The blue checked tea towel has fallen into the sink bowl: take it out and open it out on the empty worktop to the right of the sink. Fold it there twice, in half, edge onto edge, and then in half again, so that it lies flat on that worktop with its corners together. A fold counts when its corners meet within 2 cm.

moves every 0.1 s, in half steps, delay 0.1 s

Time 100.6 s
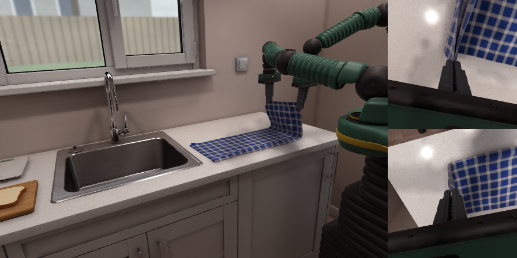C517 R612567531495598517411503455003e687471521 L589567572504600504411505455002e581511492

B498564499
B498566500
B498568500
B498569500
B498569499
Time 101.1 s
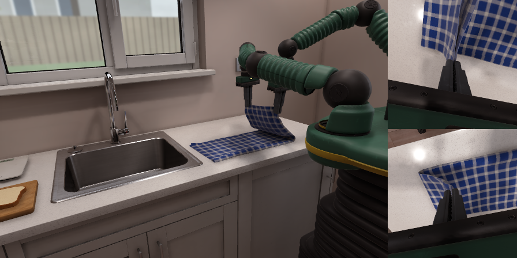C517 R580567514495598517411503455003e656471504 L556567555504600504411505455002e549511475

B498566499
B498563500
B499558500
B499553500
B499546500
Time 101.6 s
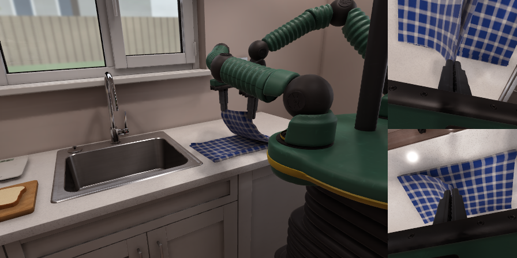C517 R549567498496598517410504456003e626470488 L526567539504600504411506456002e520511460

B499539500
B499532500
B499523500
B499514500
B500506500
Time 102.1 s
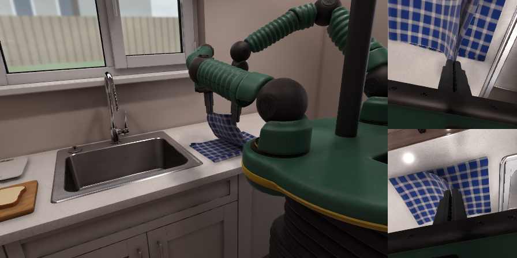C517 R536567490496598517410504456003e613470481 L512567532504600504411506456002e507511452

hold
hold
hold
hold
hold
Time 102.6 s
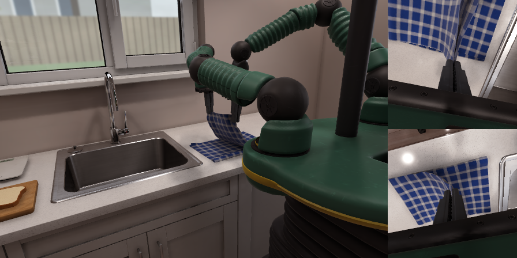C517 R537567491495598517410503456003e613470481 L513567532504600504410505456002e506511452

hold
hold
hold
hold
Re500510512
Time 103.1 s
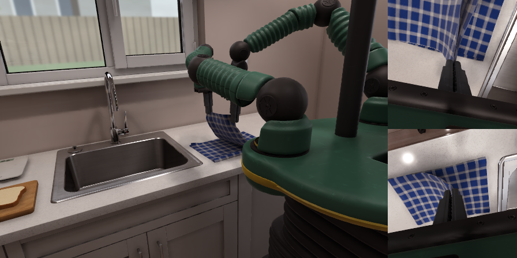C517 R536567491495598517410504456003e612471481 L513567532504600504411505456002e506511452

Re505524526
Re506536539
R501498498e507542542
R494514494503498495500e483544532 L491514492505498496500
R481544486508496486500e440548512 L470546479511496490500
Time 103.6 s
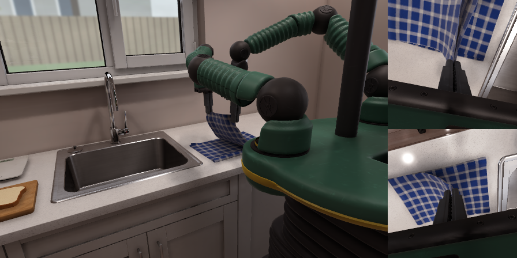C517 R536568490496598518411505455003e612479489 L512568532504600505411506455002e504512451

R469566478513494480500e408552492 L453568469515494483500
R462572474514494478500 L446574466517492480500
R463566477514494478500 L451568469515494479500
R469556478513496480500 L462558474515496479500
R474548481513498480500 L470548479513498480500
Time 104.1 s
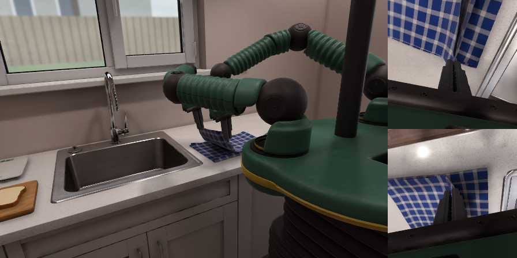C517 R527585485515595528416527453003e589492483 L500586525520596519416527453002e485524434

R476544485512500481500 L476542482512500481500e474554458
R479540485511500483500 L476538485511500483500e482552468
R481534486507500488500 L480534487508500486500e489542477
R482528487505498492500e463552472 L482530487505500492500e495532481
R485526491504498493500e469556481 L486526489504500493500
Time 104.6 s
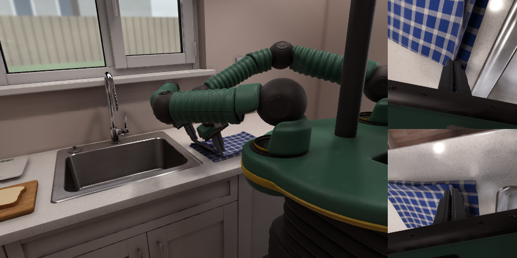C517 R520596482528589535421542456003e574506474 L494597521533591526421542456002e480536425

R491520492e481542488 L491518492
R498508496503500499500e488524493 L496508495
hold
hold
hold
